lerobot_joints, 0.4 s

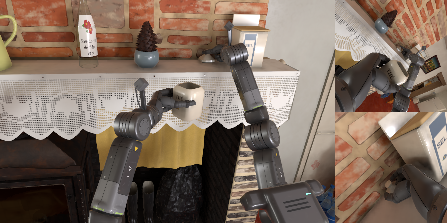R joints 145 34 -87 25 -138 73 -81, 511 -590 1706, 95 -15 -28, -16 -99 0, 29, tips 15 16 125, 15 77 125, 6 43 75, -10 40 66, -22 39 60. L joints 119 5 -56 62 -59 47 -103, 375 -187 1654, -51 -86 -3, -86 51 1, 72, tips 15 -5 125, 21 -92 126, 4 -92 126, -12 -92 122, -27 -88 110. Torso joints 387. Camera -14 452 1968, 52 -74 -44, -81 -59 4
{"right_j1.pos": 145.2, "right_j2.pos": 33.7, "right_j3.pos": -87.2, "right_j4.pos": 25.3, "right_j5.pos": -137.8, "right_j6.pos": 73.2, "right_j7.pos": -81.3, "right_grip.pos": 30, "right_thumb_x.pos": 14.9, "right_thumb_y.pos": 16.1, "right_thumb_z.pos": 124.5, "right_index_x.pos": 14.9, "right_index_y.pos": 77.1, "right_index_z.pos": 125.4, "right_middle_x.pos": 6.4, "right_middle_y.pos": 43.3, "right_middle_z.pos": 74.6, "right_ring_x.pos": -10.5, "right_ring_y.pos": 40.2, "right_ring_z.pos": 66.1, "right_little_x.pos": -21.7, "right_little_y.pos": 39.4, "right_little_z.pos": 59.9, "left_j1.pos": 118.6, "left_j2.pos": 5.1, "left_j3.pos": -55.8, "left_j4.pos": 61.7, "left_j5.pos": -59.5, "left_j6.pos": 46.8, "left_j7.pos": -102.7, "left_grip.pos": 75, "left_thumb_x.pos": 15.2, "left_thumb_y.pos": -5.5, "left_thumb_z.pos": 124.6, "left_index_x.pos": 20.7, "left_index_y.pos": -92.2, "left_index_z.pos": 125.6, "left_middle_x.pos": 4.0, "left_middle_y.pos": -92.4, "left_middle_z.pos": 125.5, "left_ring_x.pos": -12.5, "left_ring_y.pos": -91.7, "left_ring_z.pos": 122.0, "left_little_x.pos": -27.2, "left_little_y.pos": -88.1, "left_little_z.pos": 109.5, "t1.pos": 387.1}

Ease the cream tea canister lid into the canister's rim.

{"right_j1.pos": 144.3, "right_j2.pos": 30.8, "right_j3.pos": -86.8, "right_j4.pos": 18.3, "right_j5.pos": -137.2, "right_j6.pos": 69.6, "right_j7.pos": -83.7, "right_grip.pos": 30, "right_thumb_x.pos": 15.0, "right_thumb_y.pos": 16.2, "right_thumb_z.pos": 124.5, "right_index_x.pos": 14.8, "right_index_y.pos": 77.2, "right_index_z.pos": 125.4, "right_middle_x.pos": 6.4, "right_middle_y.pos": 43.3, "right_middle_z.pos": 74.8, "right_ring_x.pos": -10.6, "right_ring_y.pos": 40.3, "right_ring_z.pos": 66.2, "right_little_x.pos": -21.4, "right_little_y.pos": 39.5, "right_little_z.pos": 59.8, "left_j1.pos": 118.7, "left_j2.pos": 5.1, "left_j3.pos": -55.8, "left_j4.pos": 61.7, "left_j5.pos": -59.5, "left_j6.pos": 46.7, "left_j7.pos": -102.7, "left_grip.pos": 60, "left_thumb_x.pos": 16.3, "left_thumb_y.pos": -43.4, "left_thumb_z.pos": 118.6, "left_index_x.pos": 20.6, "left_index_y.pos": -67.4, "left_index_z.pos": 124.6, "left_middle_x.pos": 3.9, "left_middle_y.pos": -78.6, "left_middle_z.pos": 124.3, "left_ring_x.pos": -11.9, "left_ring_y.pos": -86.1, "left_ring_z.pos": 122.1, "left_little_x.pos": -27.2, "left_little_y.pos": -87.9, "left_little_z.pos": 109.6, "t1.pos": 387.1}
